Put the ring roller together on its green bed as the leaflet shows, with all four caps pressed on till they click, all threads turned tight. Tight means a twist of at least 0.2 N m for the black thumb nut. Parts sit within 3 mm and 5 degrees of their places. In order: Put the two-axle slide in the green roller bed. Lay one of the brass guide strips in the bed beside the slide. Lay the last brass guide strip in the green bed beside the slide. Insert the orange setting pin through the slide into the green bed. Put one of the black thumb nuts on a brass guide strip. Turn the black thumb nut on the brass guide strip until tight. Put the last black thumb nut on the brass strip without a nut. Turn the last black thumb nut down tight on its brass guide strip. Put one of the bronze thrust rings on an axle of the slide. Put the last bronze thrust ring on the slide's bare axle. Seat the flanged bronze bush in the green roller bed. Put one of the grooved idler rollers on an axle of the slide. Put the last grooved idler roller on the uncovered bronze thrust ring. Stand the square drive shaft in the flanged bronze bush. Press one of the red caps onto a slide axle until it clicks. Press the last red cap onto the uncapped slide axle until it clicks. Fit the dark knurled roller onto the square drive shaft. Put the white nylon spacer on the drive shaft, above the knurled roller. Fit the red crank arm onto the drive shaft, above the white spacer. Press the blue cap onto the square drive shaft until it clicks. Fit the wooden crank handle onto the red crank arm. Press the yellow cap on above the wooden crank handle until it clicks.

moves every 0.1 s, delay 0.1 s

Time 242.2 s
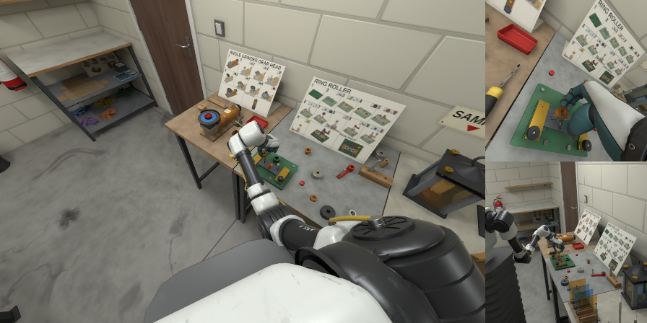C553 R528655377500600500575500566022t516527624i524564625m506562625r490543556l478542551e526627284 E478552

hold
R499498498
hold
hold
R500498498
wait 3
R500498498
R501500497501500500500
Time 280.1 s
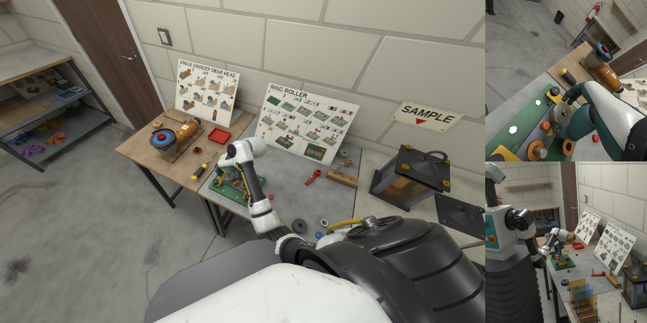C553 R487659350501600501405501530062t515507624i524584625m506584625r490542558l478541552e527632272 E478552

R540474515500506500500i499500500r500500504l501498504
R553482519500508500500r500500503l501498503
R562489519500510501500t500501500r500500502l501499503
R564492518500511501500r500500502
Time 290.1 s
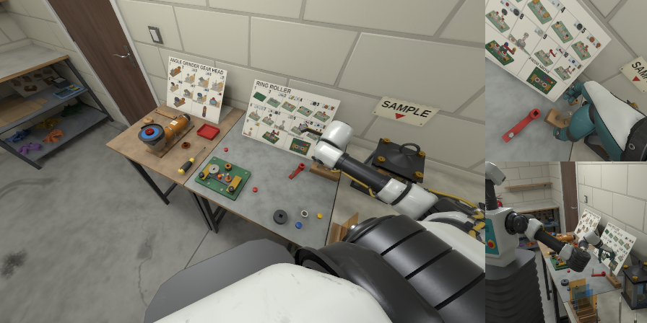C553 R586641371500600500544500590063t515508624i523586625m506586626r490540566l479539559e610592275 E478552

R547499535500504500500
R548512531501505499500
R544521530501504499500
R537526531
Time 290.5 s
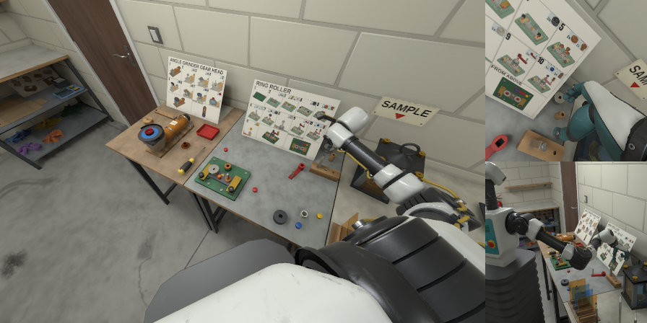C553 R605645385500600499549501587063t515508624i523586625m506586626r490540566l479539559e602599282 E478552

R529525532501500499500
R520525530501498499500
R513525524
R509525519501498499500
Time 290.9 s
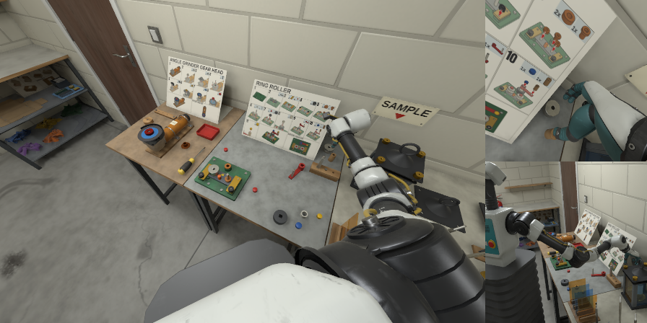C553 R615655397499600500548501588063t515508624i523586625m506586626r490540566l479539559e587604295 E478552

R507524516
R502524511500499499500
R495523504
R493515499
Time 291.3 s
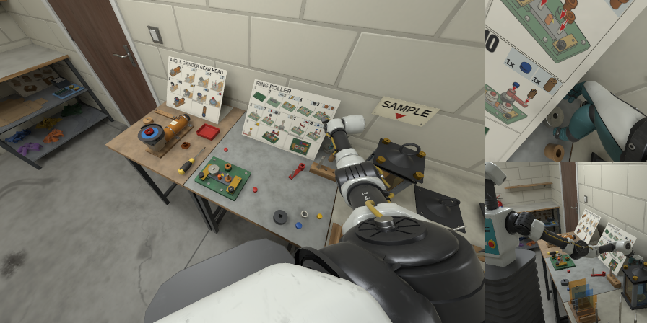C553 R617665402500600499547501588063t515508624i523586625m506586626r490540566l479539559e576601306 E478552

hold
hold
hold
hold
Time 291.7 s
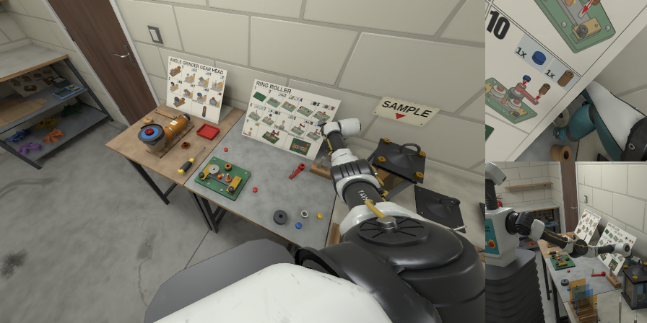C553 R616667402500600500547500588063t515508624i523586625m506586626r490540566l479539559e575602307 E478552

hold
hold
R499497497
hold
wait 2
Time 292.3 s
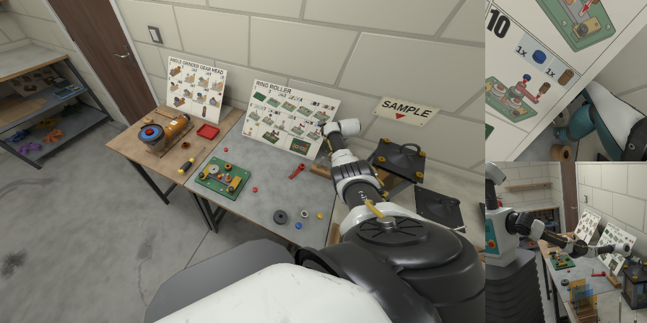C553 R616667402500600500547500588063t515508624i523586625m506586626r490540566l479539559e575602306 E478552

R498489495
R498478493501501500500
R497464488501502500500
R495454486500502500500
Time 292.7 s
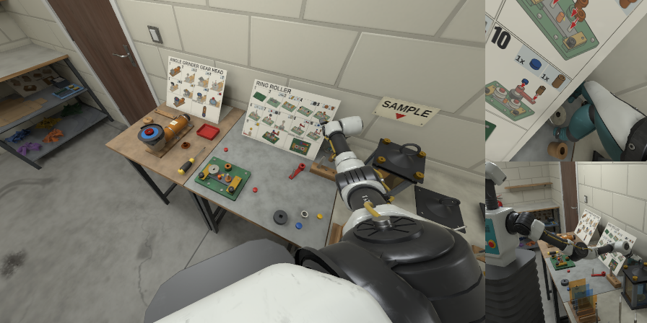C553 R616660400500600501548499588063t515508624i523586625m506586626r490540566l479539559e582605300 E478552

R494446483500502500500
R492440483500503501500
R488438484499503501500
R483438486499502501500
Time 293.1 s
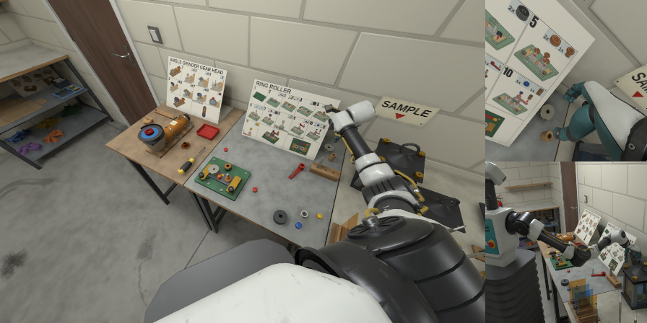C553 R612635393501600501551499586063t515508624i523586625m506586626r490540566l479539559e596599291 E478552

R478440489499502500500
R473442491499503500500
R463457495499503501500
R453479498500503501500
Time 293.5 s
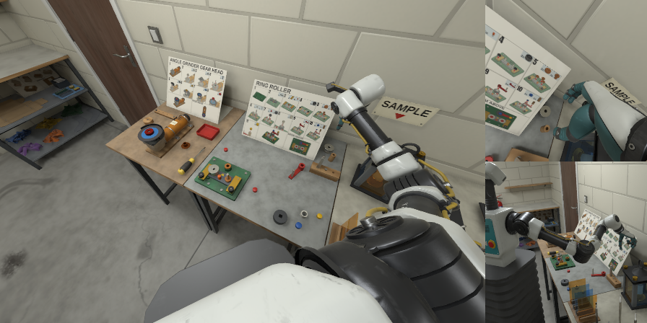C553 R602617390501600500554499584063t515508624i523586625m506586626r490540566l479539559e600593292 E478552

R448507500500503501500
R449528501
R454542500499500500500
R459547497
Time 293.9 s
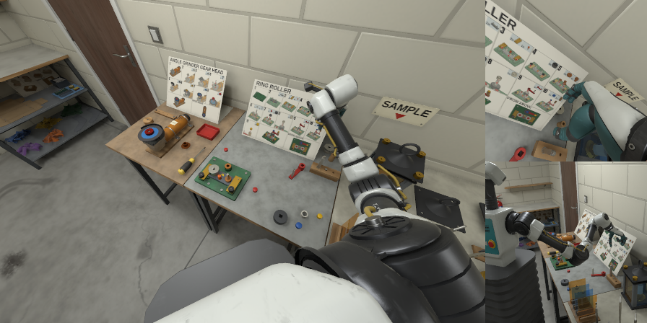C553 R583626390500600500556500583063t515508624i523586625m506586626r490540566l479539559e582608296 E478552

R462549495500499500500
R464551493500498500500
R470544493
R477534495
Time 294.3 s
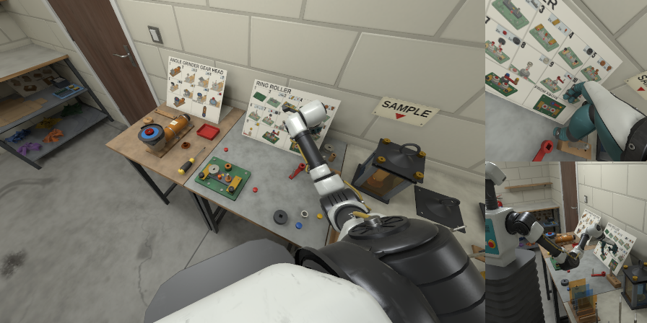C553 R568647388500600500554500584063t515508624i523586625m506586626r490540566l479539559e568620291 E478552

R486519497501499500500
R494508498
hold
hold
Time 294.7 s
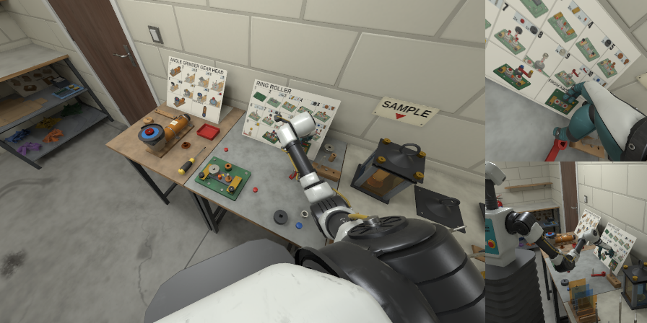C553 R566651388500600500554500584063t515508624i523586625m506586626r490540566l479539559e565622289 E478552

hold
hold
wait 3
B499499502
B494497514
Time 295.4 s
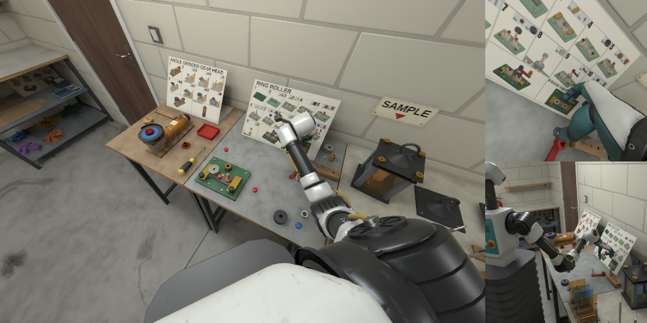C553 R566651388500600500554500584063t515508624i523586625m506586626r490540566l479539559e565622289 E478552

B488492532
R501498498 B482488546
R502498498 B480487551
B482489545
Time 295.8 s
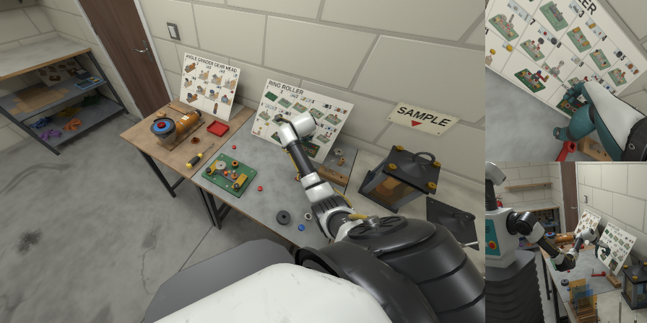C553 R566651388500600500554500584063t515508624i523586625m506586626r490540566l479539559e566622289 E478552

B489493529
hold
hold
hold
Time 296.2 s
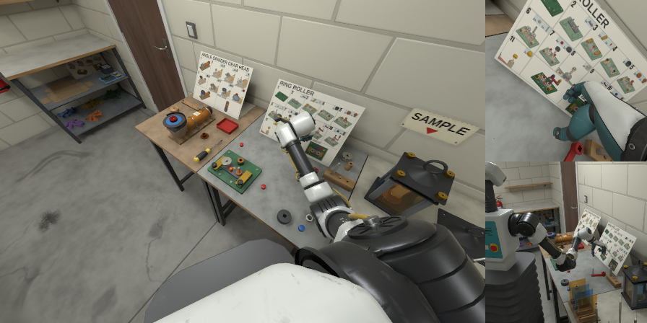C553 R565651388500600500554500584063t515508624i523586625m506586626r490540566l479539559e564622289 E478552

hold
hold
hold
hold
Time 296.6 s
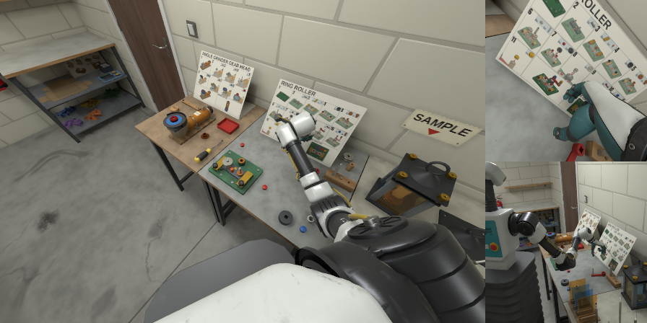C553 R566651388500600500554500584063t515508624i523586625m506586626r490540566l479539559e564622290 E478552

hold
hold
R509491497500508500500
R521482493500516500500
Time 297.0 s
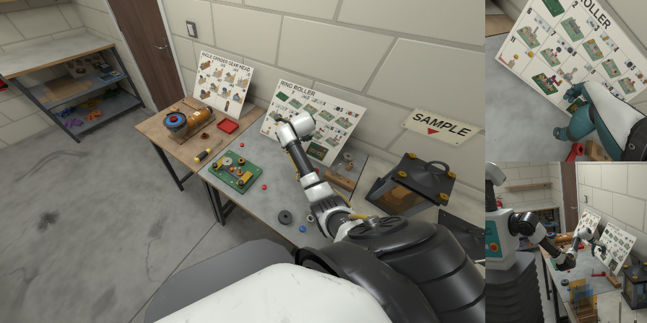C553 R567650388500600500557500582063t515508624i523586625m506586626r490540566l479539559e565622290 E478552

R538472488500525500500
R550469482500529500500
R558472476500530500500
R561480472500526499500
